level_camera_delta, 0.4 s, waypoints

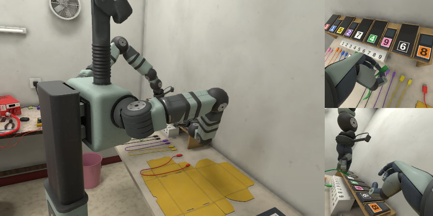R 156 431 1102, -26 51 82, 28 -77 57, 14, tips 14 21 90, 15 58 91, 5 37 63, -9 34 55. L 60 469 1200, 30 83 -47, -11 -46 -88, 2, tips 16 -28 91, 16 -48 92, 6 -37 53, -8 -36 47. Base. Camera 647, 3 33 94, 100 -8 0

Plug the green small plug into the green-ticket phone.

R500500500500500500499t500499500i500500500m500500500r500500500 L480512529523477502498t503475481i506524479m500500501r500500499 B500500500
